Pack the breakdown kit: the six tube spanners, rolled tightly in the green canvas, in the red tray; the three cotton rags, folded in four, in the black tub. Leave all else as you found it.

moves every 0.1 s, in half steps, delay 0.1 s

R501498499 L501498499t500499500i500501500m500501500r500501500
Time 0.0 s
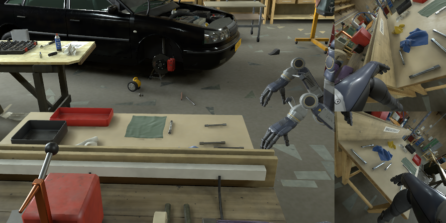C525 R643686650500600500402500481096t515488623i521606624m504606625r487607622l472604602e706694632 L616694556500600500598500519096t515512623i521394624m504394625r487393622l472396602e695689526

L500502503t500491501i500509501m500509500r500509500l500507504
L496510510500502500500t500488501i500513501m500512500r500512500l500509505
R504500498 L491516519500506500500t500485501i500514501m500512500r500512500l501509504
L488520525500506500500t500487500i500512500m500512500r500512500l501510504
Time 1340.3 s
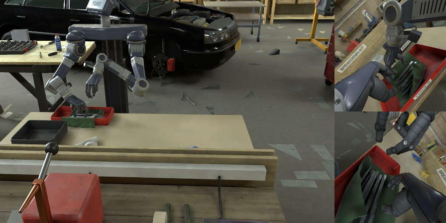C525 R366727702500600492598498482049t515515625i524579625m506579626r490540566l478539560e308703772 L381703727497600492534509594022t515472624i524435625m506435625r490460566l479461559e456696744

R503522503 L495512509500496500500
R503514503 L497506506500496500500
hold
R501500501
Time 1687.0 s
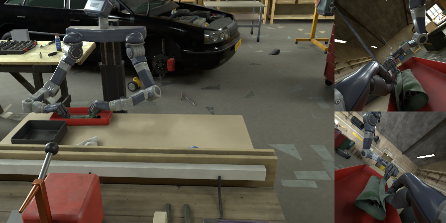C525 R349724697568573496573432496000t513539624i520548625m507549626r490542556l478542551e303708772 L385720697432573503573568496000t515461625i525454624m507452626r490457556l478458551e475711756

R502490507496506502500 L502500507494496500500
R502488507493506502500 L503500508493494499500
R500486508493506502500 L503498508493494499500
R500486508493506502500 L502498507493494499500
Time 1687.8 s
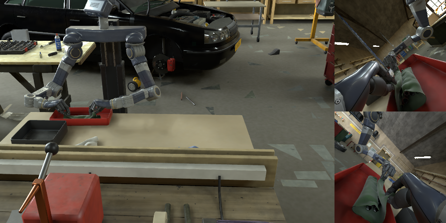C525 R349720699565574483574433496000t513539624i520548625m507549626r490542556l478542551e305711779 L385720699433574492574567495000t515461625i525454624m507452626r490457556l478458551e474715764

R500496503
hold
hold
hold
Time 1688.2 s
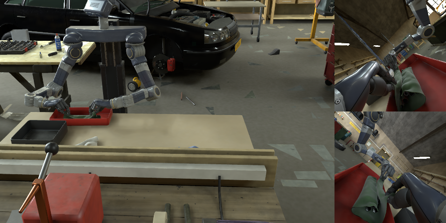C525 R349719699565574482574433496000t513539624i520548625m507549626r490542556l478542551e305712779 L385720699433574491574567495000t515461625i525454624m507452626r490457556l478458551e474715765

hold
L500498503t503474489i495509496m497511493r500500501
Lt501486494i497501499m498502496r500500503l500500502
L500498503t500500498i499491500m499492498r500502508l501503505
Lt500505499i500489500m499488499r500501506l501503507
Lt501507500i500486501m500489501r500501503
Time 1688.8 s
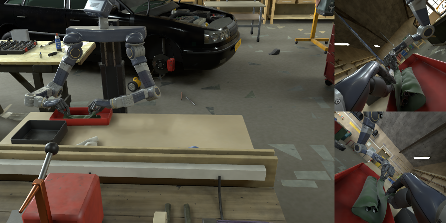C525 R349719699565574482574433496000t513539624i520548625m507549626r490542556l478542551e305712779 L385719699433574491574567495000t515462624i524447625m507445624r490459563l479461556e474715765

Li500490500r500500502l500500504
Lt500502500i499496500m500498500l500500502
Li500501500m500501500r500500502
Lr500500502
hold
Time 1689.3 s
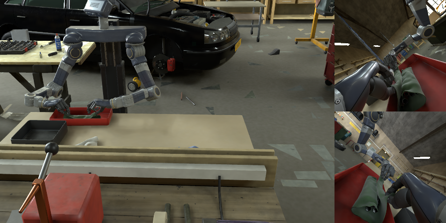C525 R349719699565574482574433496000t513539624i520548625m507549626r490542556l478542551e305712779 L385719699433574491574567495012t515467624i524440625m507440625r490459566l479461560e474715765

L500498503r500501501
L499498501
L499498501
hold
hold
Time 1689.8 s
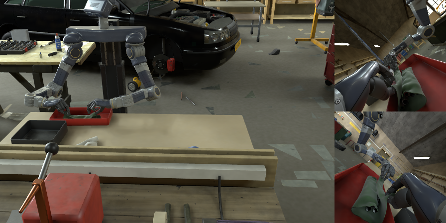C525 R349719699565574482574433496000t513539624i520548625m507549626r490542556l478542551e305712779 L384719699433574491574567495012t515467624i524440625m507440625r490460566l479461560e474715764

R501498501 L500496500
R501496499501500501500 L500494497501498499500
L498492493503498500500
R500496497503498500500 L497492492503500500500
R501496496 L497492492503500500500
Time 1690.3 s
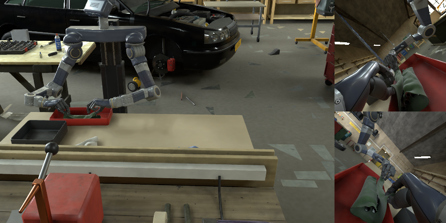C525 R349719698565574483574433495000t513539624i520548625m507549626r490542556l478542551e305711778 L384718697433574491574567497012t515467624i524440625m507440625r490460566l479461560e475714762

R501496496501498499500 L498490493504498501500
R500496497503498500500 L498490493506500500500
R500496497 L498490490506504500500
R498496496503498500500 L500492489503506500500
